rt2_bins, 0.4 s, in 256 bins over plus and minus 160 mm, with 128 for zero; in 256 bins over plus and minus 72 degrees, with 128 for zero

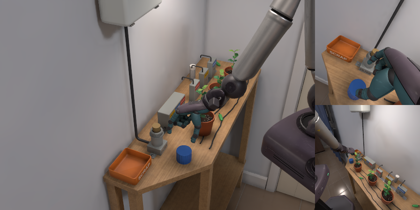R 321 341 108, -7 33 -94, 84 52 12, 46, tips 15 6 125, 15 90 126, 6 43 75, -10 40 66, -22 40 59. Camera -359 847 851, 69 -42 -59, -55 -84 -4

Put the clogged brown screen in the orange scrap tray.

0 143 136 136 142 135 110 172 128 132 128 128 123 128 128 128 128 128 128 128 128 128 128
